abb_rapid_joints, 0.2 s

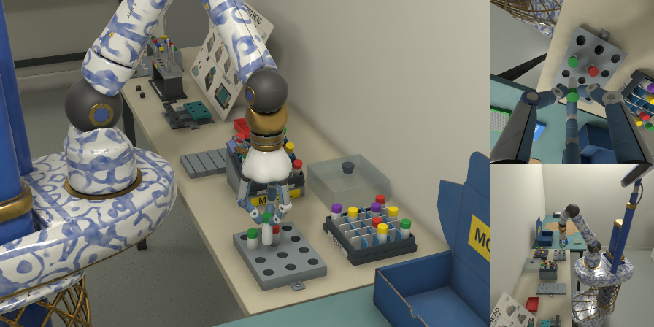R joints 11 30 -60 123 36 47 -72, 237 -322 119, 0 0 -100, 93 -38 0, 15, tips 0 -15 146, 14 8 146, -13 7 146. Torso joints 525. Base. Camera -450 -1193 818, 52 71 -47, 80 -60 -2
MoveAbsJ [10.7,29.5,-60.4,123.4,35.8,47.0,-71.6], vmax, fine, tool0;
g_MoveTo 14.5;
Set_thumb [0.0,-15.2,146.1];
Set_index [14.2,8.2,145.9];
Set_middle [-12.6,6.7,146.1];
Set_torso [525.1];
Set_base [0.0,0.0,0.0];

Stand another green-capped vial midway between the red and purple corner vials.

MoveAbsJ [4.4,31.3,-63.3,116.4,34.5,53.9,-59.4], vmax, fine, tool0;
g_MoveTo 0.0;
Set_thumb [0.0,-3.1,140.3];
Set_index [-0.8,-0.2,137.2];
Set_middle [2.5,-1.4,136.7];
Set_base [0.0,-0.1,0.0];
